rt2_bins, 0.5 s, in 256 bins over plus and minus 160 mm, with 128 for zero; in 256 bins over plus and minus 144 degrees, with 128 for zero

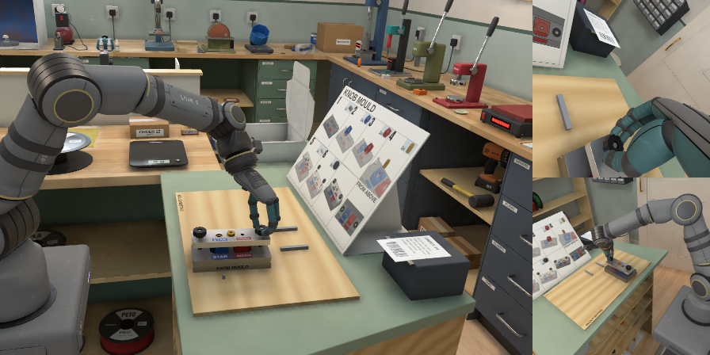R 517 25 939, 0 0 -100, 47 -88 0, 18, tips 13 24 104, 20 55 105, 6 55 105. Base. Camera 305 -785 1398, 24 89 -39, 97 -23 5

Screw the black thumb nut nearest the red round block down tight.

0 129 128 128 128 128 114 246 128 126 129 128 129 128 127 129 128 128 128 128
